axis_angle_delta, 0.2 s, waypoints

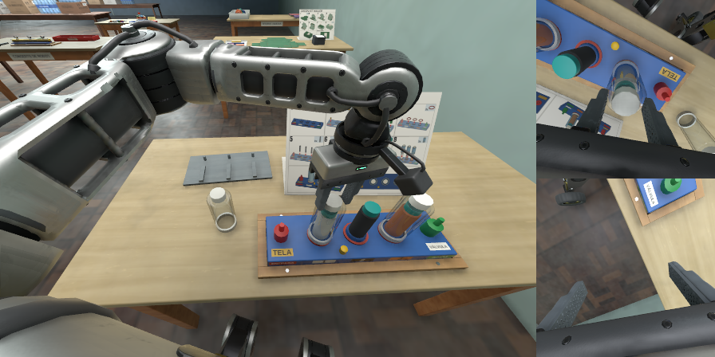R 330 -431 228, 1 0 -100, 100 9 1, 110. L 363 -45 178, 1 1 -100, -50 87 0, 46. Base. Head 15 46. Camera 118 21 464, 67 18 -72, 26 -97 0

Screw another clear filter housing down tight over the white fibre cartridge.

right position: 0.0 0.0 0.0
left position: 0.0 0.0 0.0; rotation: -0.02 -0.01 1.00 27.7
base: 0.0 0.0 0.0
head: -0.1 0.0
